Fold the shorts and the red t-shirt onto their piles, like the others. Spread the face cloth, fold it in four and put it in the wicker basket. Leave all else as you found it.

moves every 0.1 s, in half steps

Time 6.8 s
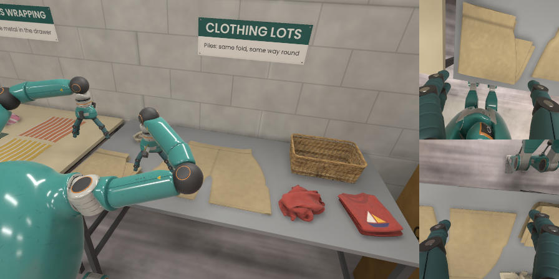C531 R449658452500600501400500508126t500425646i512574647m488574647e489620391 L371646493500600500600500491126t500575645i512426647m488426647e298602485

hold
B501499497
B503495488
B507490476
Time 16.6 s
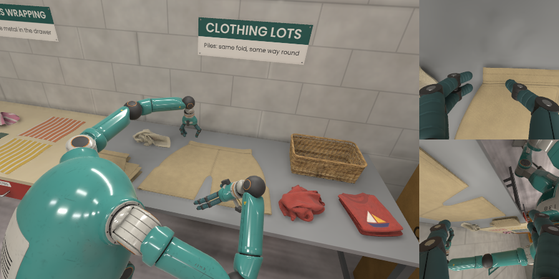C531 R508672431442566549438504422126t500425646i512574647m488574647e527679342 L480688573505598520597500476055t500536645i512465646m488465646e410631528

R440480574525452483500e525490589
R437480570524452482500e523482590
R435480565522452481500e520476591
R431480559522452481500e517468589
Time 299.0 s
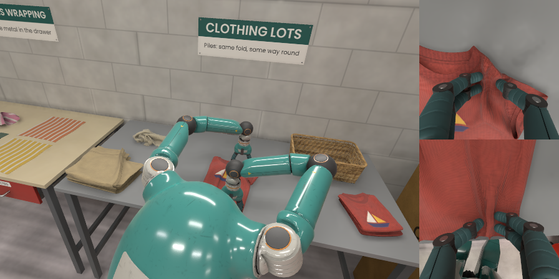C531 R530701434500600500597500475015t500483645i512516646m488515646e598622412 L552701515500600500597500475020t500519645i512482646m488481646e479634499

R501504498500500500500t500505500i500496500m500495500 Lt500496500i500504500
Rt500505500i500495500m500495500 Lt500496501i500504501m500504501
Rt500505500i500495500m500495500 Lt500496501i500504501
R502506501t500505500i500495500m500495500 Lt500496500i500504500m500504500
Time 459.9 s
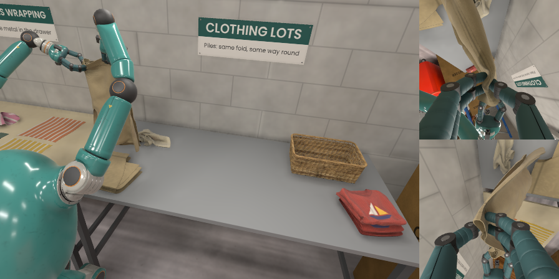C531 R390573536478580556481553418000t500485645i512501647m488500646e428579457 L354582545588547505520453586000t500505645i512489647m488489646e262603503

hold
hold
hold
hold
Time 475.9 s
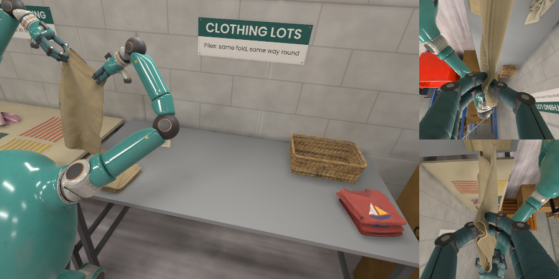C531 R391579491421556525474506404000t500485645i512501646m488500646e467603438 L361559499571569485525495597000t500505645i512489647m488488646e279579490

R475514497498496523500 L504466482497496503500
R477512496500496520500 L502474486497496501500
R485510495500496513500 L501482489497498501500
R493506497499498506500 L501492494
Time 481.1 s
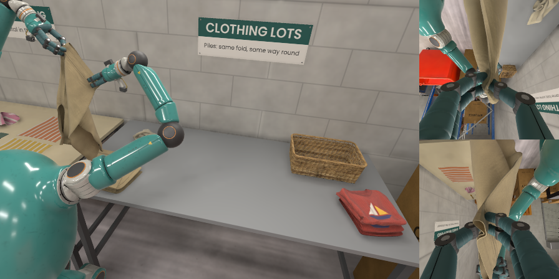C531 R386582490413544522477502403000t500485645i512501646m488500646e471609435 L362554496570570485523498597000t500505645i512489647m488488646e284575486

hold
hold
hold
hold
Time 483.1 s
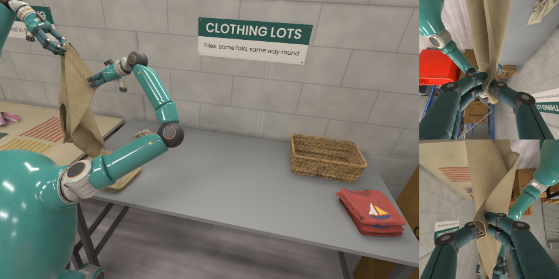C531 R386582490413544522477502403000t500485645i512501646m488500646e471609435 L362554496570570485523498597000t500505645i512489647m488488646e284575486

hold
hold
Rt500521490i500486492m500488492
Rt500506496i500504498m500506498
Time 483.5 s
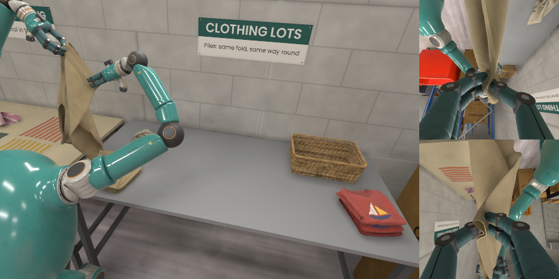C531 R386582490413544522477502403000t500485645i512501647m488500646e471609435 L362554496570570485523498597000t500505645i512489647m488488646e284575486

Rt500493500i500518500m500521500
Rt500489501i500523500m500523501
Rt500487501i500523500m500523501
Rt500493501i500512501m500511501
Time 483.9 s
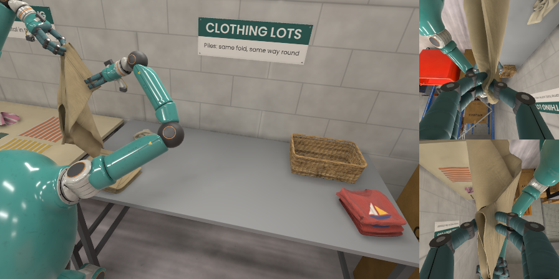C531 R386582490413544522477502403027t500477646i512521646m488521646e471609435 L362554496570570485523498597000t500505645i512489647m488488646e284575486

Rt500498500i500504500m500504500
Ri500499500m500499500
Rt500501500
hold
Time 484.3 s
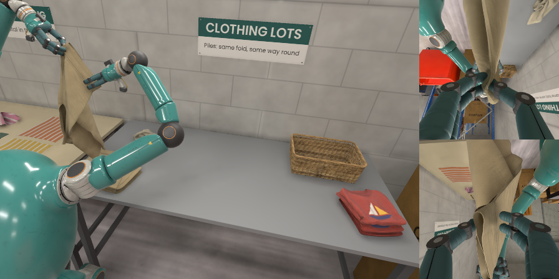C531 R386582490413544522477502403033t500474646i512525646m488524647e471609435 L362554496570570485523498597000t500505645i512489647m488488646e284575486

hold
hold
hold
hold
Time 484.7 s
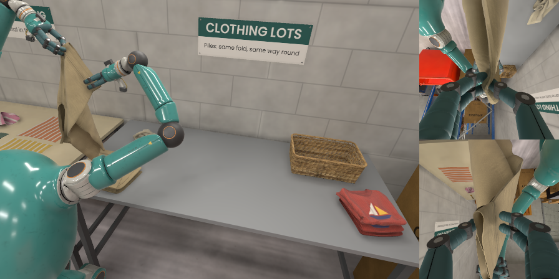C531 R386582490413544522477502403032t500475646i512524646m488524647e471609435 L362554496570570485523498597000t500505645i512489647m488488646e284575486

hold
hold
hold
hold
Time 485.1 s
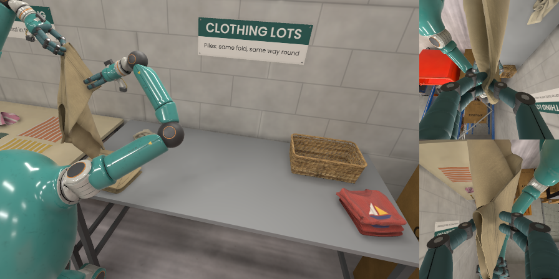C531 R386582490413544522477502403032t500475646i512524646m488524647e471609435 L362554496570570485523498597000t500505645i512489647m488488646e284575486

hold
hold
hold
hold
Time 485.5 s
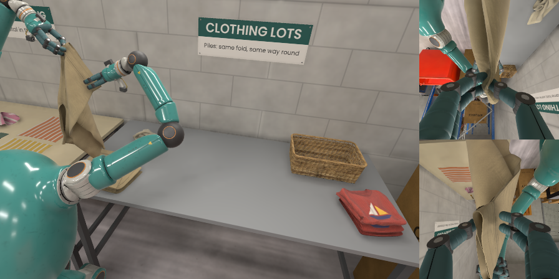C531 R386582490413544522477502403032t500475646i512524646m488524647e471609435 L362554496570570485523498597000t500505645i512489647m488488646e284575486

hold
hold
hold
hold
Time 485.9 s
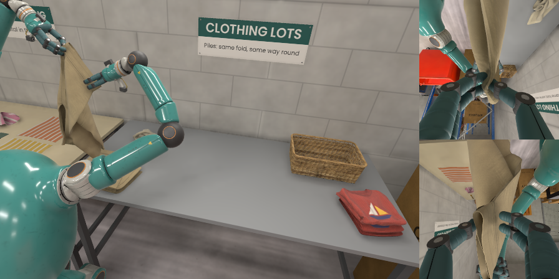C531 R386582490413544522477502403032t500475646i512524646m488524647e471609435 L362554496570570485523498597000t500505645i512489647m488488646e284575486

hold
hold
hold
hold
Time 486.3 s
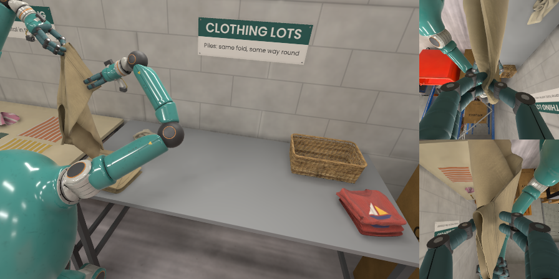C531 R386582490413544522477502403032t500475646i512524646m488524647e471609435 L362554496570570485523498597000t500505645i512489647m488488646e284575486

hold
hold
hold
hold
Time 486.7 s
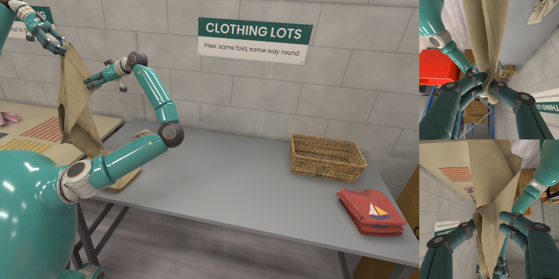C531 R386582490413544522477502403032t500475646i512524646m488524647e471609435 L362554496570570485523498597000t500505645i512489647m488488646e284575486

hold
hold
hold
hold
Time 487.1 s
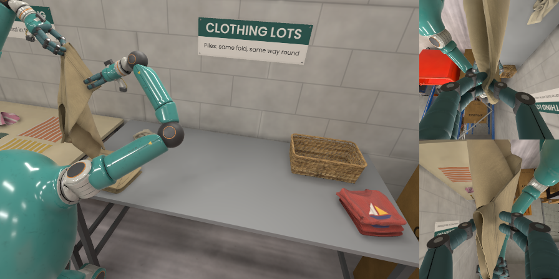C531 R386582490413544522477502403032t500475646i512524646m488524647e471609435 L362554496570570485523498597000t500505645i512489647m488488646e284575486

hold
hold
hold
hold
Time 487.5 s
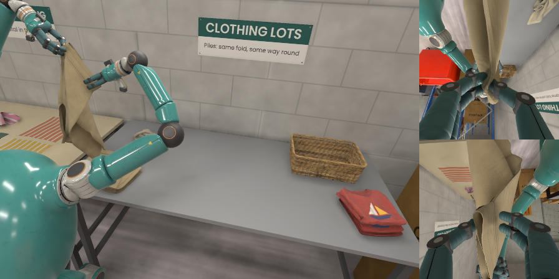C531 R386582490413544522477502403032t500475646i512524646m488524647e471609435 L362554496570570485523498597000t500505645i512489647m488488646e284575486

hold
hold
hold
hold
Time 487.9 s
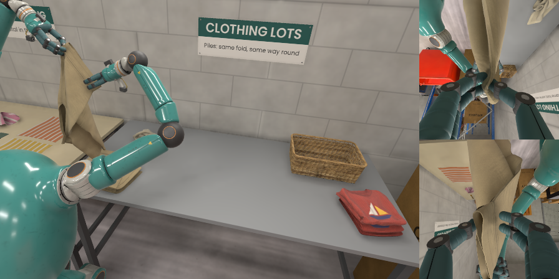C531 R386582490413544522477502403032t500475646i512524646m488524647e471609435 L362554496570570485523498597000t500505645i512489647m488488646e284575486

hold
hold
hold
hold
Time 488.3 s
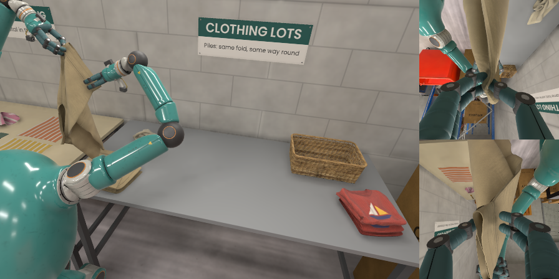C531 R386582490413544522477502403032t500475646i512524646m488524647e471609435 L362554496570570485523498597000t500505645i512489647m488488646e284575486

hold
hold
hold
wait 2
R502500501t500494500i500506500m500506500 L500498500503500499500
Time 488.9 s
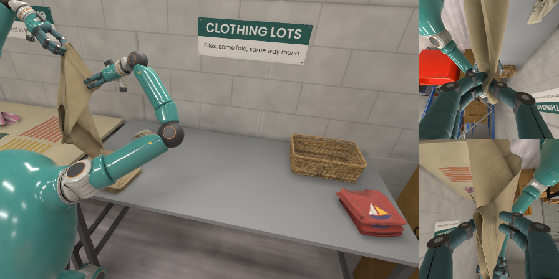C531 R386582490413544522477502403032t500475646i512524646m488524647e471609435 L362554496570570485523498597000t500505645i512489647m488488646e284575486

R501500503503500499500t500486500i500514500m500514500 L500498500508500497500
R502500505505500498500t500484500i500516500m500516500 L498498499512500497500
R502498505505500498500 L498500499517500497500
R502498505505500498500 L499500497518500495500
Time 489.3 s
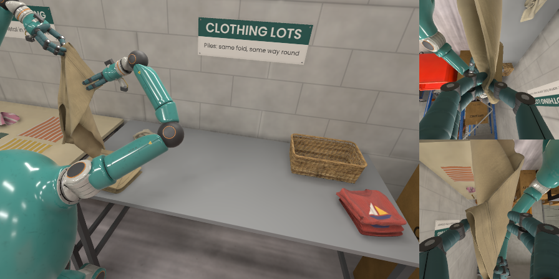C531 R387582491413544523477505403062t500460646i512539646m488539647e471609436 L362554496572569492523487596000t500505645i512489647m488489646e282575486

R502498505507500499500 L499498497518500495500
R502498505507500499500 L498498499517500497500e489506504
R504498506505500498500 L499498497517500497500
R504498506505500498500 L501500498518500495500e490508508
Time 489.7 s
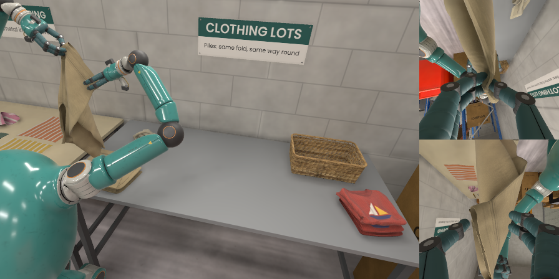C531 R388582493414544525477510403065t500458646i512541646m488540647e471609436 L362553496574567501522474594000t500505645i512489647m488489646e278576487

R502500505507500499500 L499500497518500495500
R502500505506500501500 L498500499517500497500e490508507
R504498506504500500500 L499498497517500497500
R504498506505500498500 L501500498517500497500e494508508
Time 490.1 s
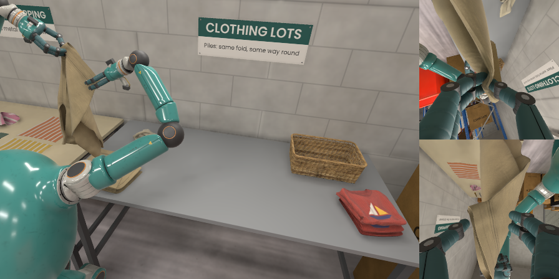C531 R388581494414543527477515404065t500458646i512541646m488540647e471609436 L362554495576564510521461590000t500505645i512489647m488489646e276578488

R502498505505500498500 L498500499514500498500
L500500500510500498500
R501500503503500499500 L500498500508500497500
hold
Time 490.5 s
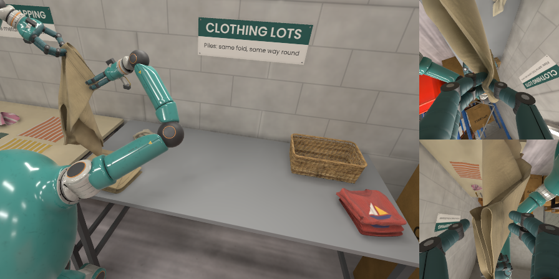C531 R389581495414543528477518404065t500458646i512541646m488540647e471609436 L362553496577562514521454587000t500505645i512489647m488489646e275579489

hold
hold
hold
hold
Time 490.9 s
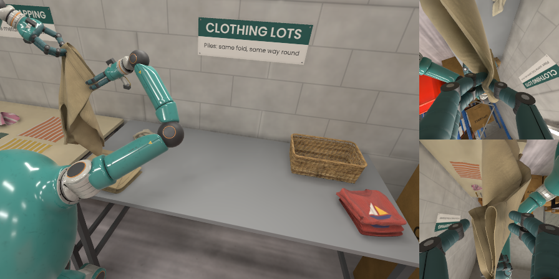C531 R388581495414543528477518404065t500458646i512541646m488540647e471609436 L362553496577562514521454587000t500505645i512489647m488489646e274579489

hold
hold
hold
hold
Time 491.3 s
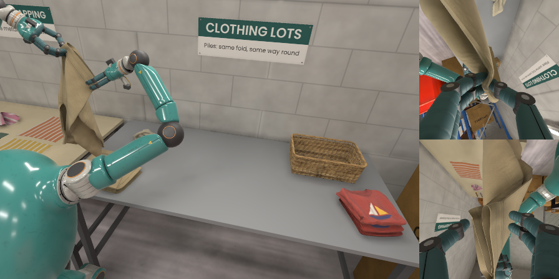C531 R388581495414543528477517404065t500458646i512541646m488540647e471609436 L362553496577562514521454587000t500505645i512489647m488489646e274579489

hold
hold
hold
hold
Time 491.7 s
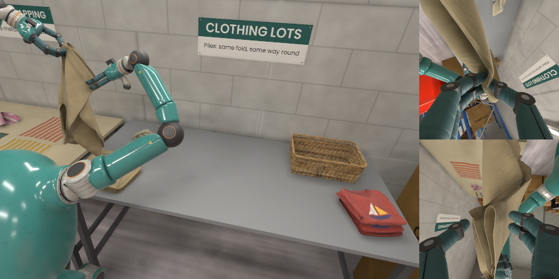C531 R388581495414543528477518404065t500458646i512541646m488540647e471609436 L362553496577562514521454587000t500505645i512489647m488489646e274579489

hold
hold
hold
hold
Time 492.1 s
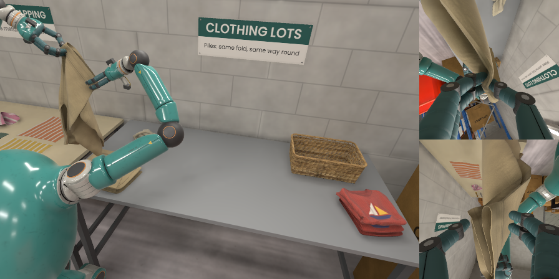C531 R388581495414543528477518404065t500458646i512541646m488540647e471609436 L362553496577562514521454587000t500505645i512489647m488489646e274579489

hold
hold
hold
hold
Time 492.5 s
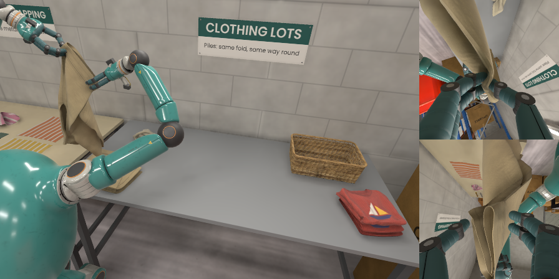C531 R388581495414543528477518404065t500458646i512541646m488540647e471609436 L362553496577562514521454587000t500505645i512489647m488489646e274579489

hold
hold
hold
hold
hold
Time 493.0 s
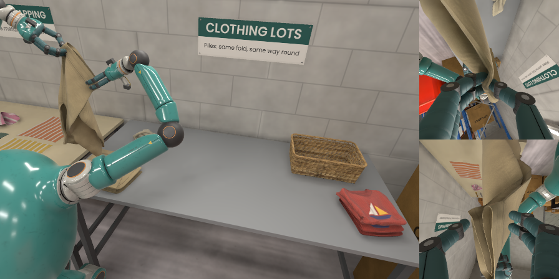C531 R388581495414543528477518404065t500458646i512541646m488540647e471609436 L362553496577562514521454587000t500505645i512489647m488489646e274579489

hold
hold
hold
hold
hold
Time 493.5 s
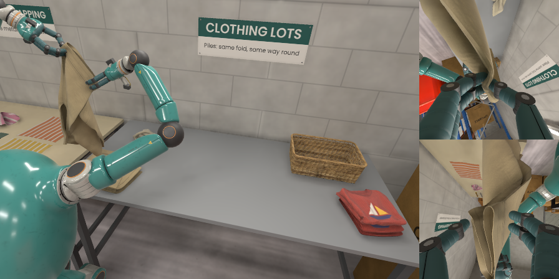C531 R388581495414543528477518404065t500458646i512541646m488540647e471609436 L362553496577562514521454587000t500505645i512489647m488489646e274579489

hold
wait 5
R499500497497500501500 L500500500495500502500
R498502495 L500500500488500501500
R499504493495500502500 L500502500483500503500
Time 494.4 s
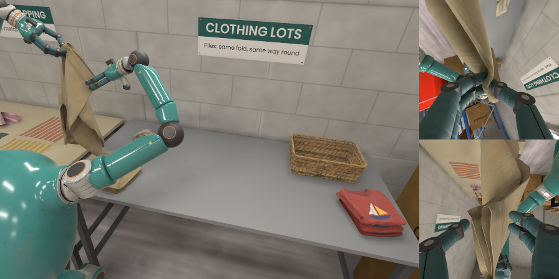C531 R388582494414543527477516404065t500458646i512541646m488540647e471609436 L362554496577563510521460589000t500505645i512489647m488489646e275579489

R499504493493500501500 L500502500480500504500
R500504491493500501500 L500502500478500505500
R498504490493500501500 L500504500476500504500
R498504490492500503500 L500504500476500504500
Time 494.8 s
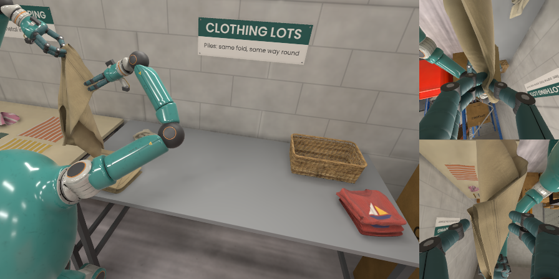C531 R388582492414544525477510403065t500458646i512541646m488540647e471609435 L362555495574567499522477595000t500505645i512489647m488489646e279579490

R500504491492500503500 L498502499477500503500
R500504491493500501500 L500502500476500504500
R498504490493500501500 L500502500476500504500
R498504490493500501500 L500504500476500504500
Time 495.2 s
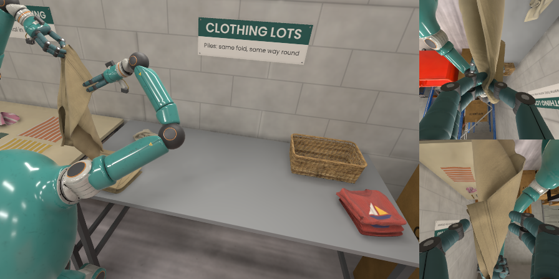C531 R388583490413544523477504403065t500458646i512541646m488540647e472609434 L362555495572568487523495597000t500505645i512489647m488489646e282579491

R499504493493500501500 L500504500476500504500
R499506493493500501500 L500504500478500505500
R500506491492500503500 L500502500478500505500
R498504490492500503500 L500502500476500504500
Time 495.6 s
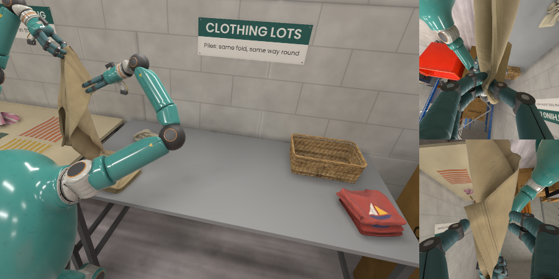C531 R387584488412544520477498403065t500458646i512541646m488540647e472610433 L362556495569567474523513596000t500505645i512490647m488489646e285580492

R498504490495500502500 L500504500477500503500
R499504493495500502500 L499504502479500503500
R499502493495500502500 L497502501483500503500
R500502496496500500500 L498500499488500503500
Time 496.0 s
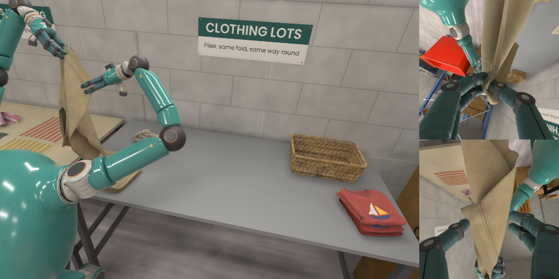C531 R387585486412543518477494403065t500458646i512541646m488540647e473610432 L362557495568564465522528593000t500505645i512490647m488489646e287582493

R500502496 L501500498490500502500
hold
L500500500
hold
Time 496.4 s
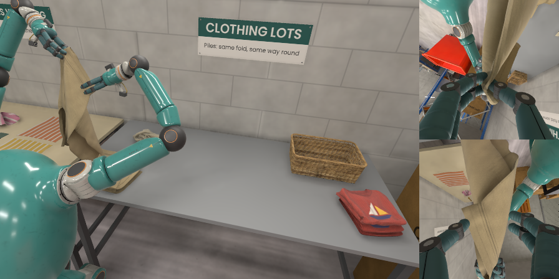C531 R387585486412544518477493403065t500458646i512541646m488540647e473610432 L362557495567564463522531593000t500504645i512490647m488489646e288582494

hold
hold
hold
hold
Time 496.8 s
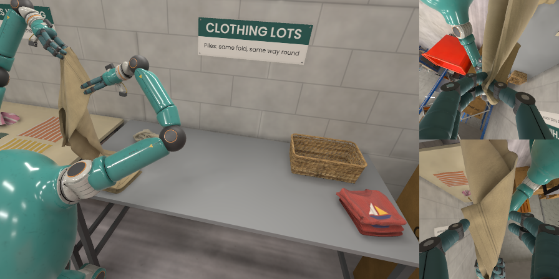C531 R387585486412544518477493403065t500458646i512541646m488540647e473610432 L362557495567564463522531593000t500504645i512490647m488489646e288582494

hold
hold
hold
hold
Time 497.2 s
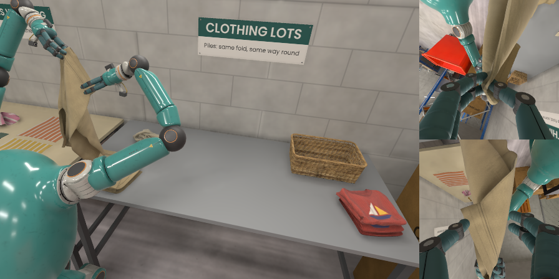C531 R387585486412544518477493403065t500458646i512541646m488540647e473610432 L362557495567564463522531593000t500504645i512490647m488489646e288582494

hold
hold
hold
hold
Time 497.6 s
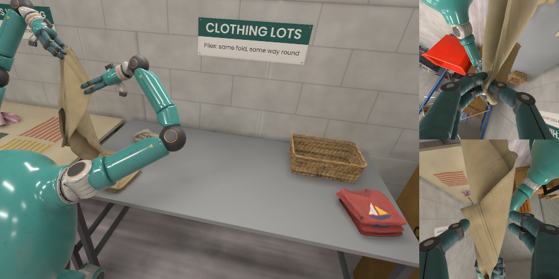C531 R387585486412544518477493403065t500458646i512541646m488540647e473610432 L362557495567564463522531593000t500504645i512490647m488489646e288582494

hold
hold
hold
hold
Rt500499500m500501500
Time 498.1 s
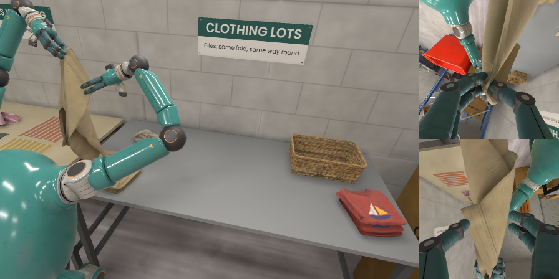C531 R387585486412544518477493403065t500458646i512541646m488540647e473610432 L362557495567564463522531593000t500504645i512490647m488489646e288582494

R505498502500496500500t500493500i500507500m500507500 L500498500505500498500
R512498508502492501500e498498505 L499498497512500497500
R520496514504488502500 L497496497519500498500
R525494513505484502500 L498494495524500496500
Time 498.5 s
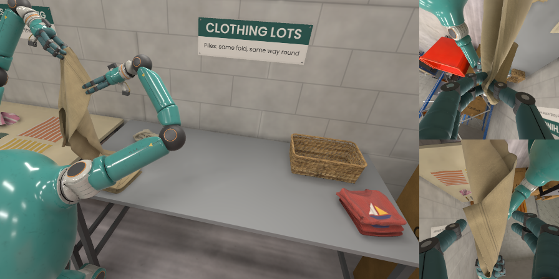C531 R390585488411543514482495402077t500452646i512546646m488546647e472610434 L362557494568566468523522595000t500505645i512490647m488489646e286582493

R525496518504482502500 L500494496527500495500
R522496519504482502500 L499496497527500495500
R518494519505482502500 L499496497527500495500
R514494517505482502500 L497496497527500495500
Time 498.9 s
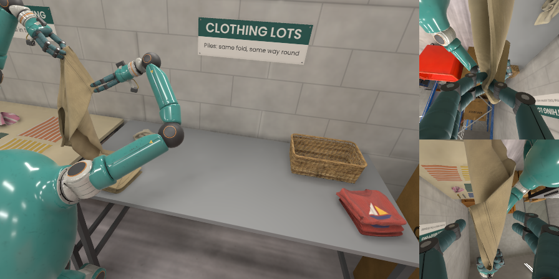C531 R395584491409541503496498400078t500452646i512547646m488547647e470611440 L362556494571568482523502597000t500505645i512489647m488489646e283580492

R510494518503482503500 L498496495527500495500
R507496519501480503500 L500496496527500495500
R506496520500478504500 L497496497527500495500
R504494520500478504500 L497496497527500495500
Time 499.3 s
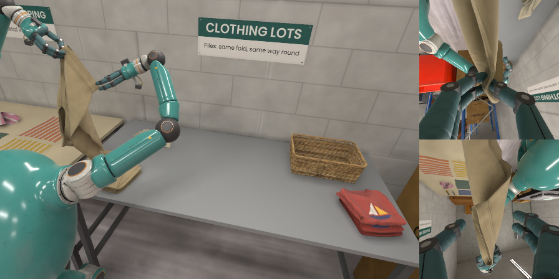C531 R397582495408539489511500401078t500452646i512547646m488547647e465612450 L362556493574567496523481596000t500505645i512489647m488489646e279580491

R502494519498478504500 L499496497526498496500
R502494519498478504500 L499496497526498496500
R502496519500482504500 L499496497524500496500
R501496516500484504500 L499496497520500496500
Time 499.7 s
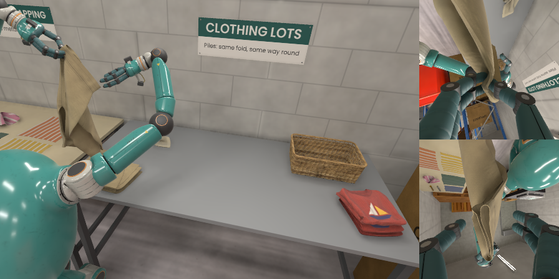C531 R397581499410536475527500404078t500452646i512547646m488547647e458611459 L361555493576564509521463590000t500505645i512489647m488489646e275580490

R499496511498488504500 L499498497514500498500
R499498506499492502500 L499498497512500499500e498504504
R501500503500496500500
hold
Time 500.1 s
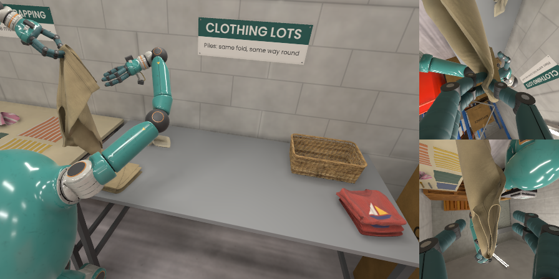C531 R398581500412534468534500406078t500452646i512547646m488547647e454610463 L361555493577562514520455587000t500505645i512489647m488489646e274580490

hold
hold
hold
hold
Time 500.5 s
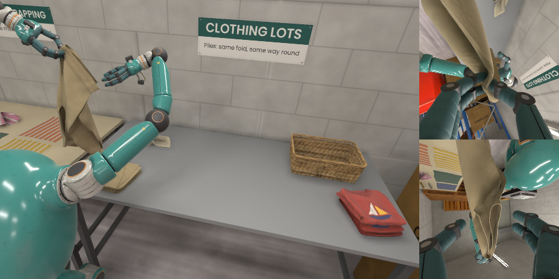C531 R398581500412534468534500406078t500452646i512547646m488547647e454610463 L361555493577562514520455587000t500505645i512489647m488489646e274580490

hold
hold
hold
hold
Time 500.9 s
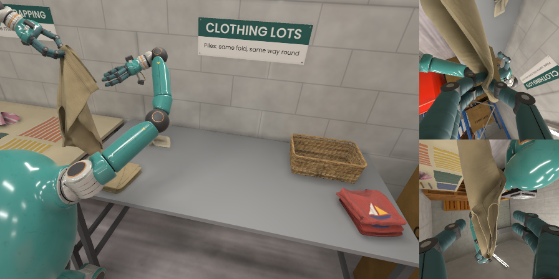C531 R398581500412534468534500406078t500452646i512547646m488547647e454610463 L361555493577562514520455587000t500505645i512489647m488489646e274580490

hold
hold
hold
hold
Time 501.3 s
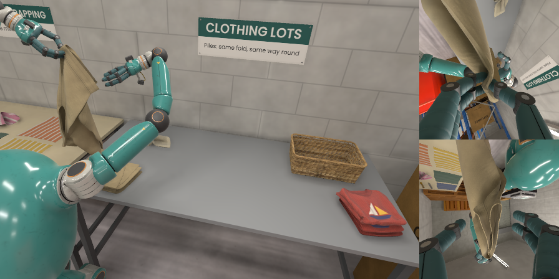C531 R398581500412534468534500406078t500452646i512547646m488547647e454610463 L361555493577562514520455587000t500505645i512489647m488489646e274580490

hold
hold
hold
hold
